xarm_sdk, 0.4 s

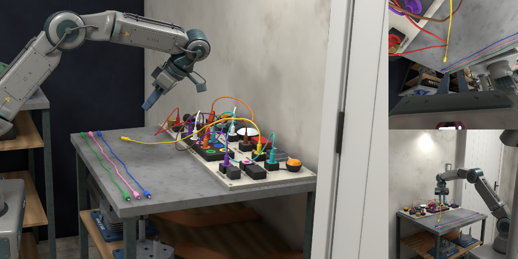R 526 181 129, -55 26 -80, -42 -91 -1, 18. Base. Camera 314 -1588 606, 18 94 -29, 98 -19 2
arm.set_servo_cartesian([526.4, 180.9, 129.3, -179.6, 37.3, -24.5])
arm.set_gripper_position(142)
base.move(0.0, 0.0, 0.0)

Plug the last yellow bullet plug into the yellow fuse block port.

arm.set_servo_cartesian([475.6, 240.4, 66.7, -179.9, 54.6, -43.1])
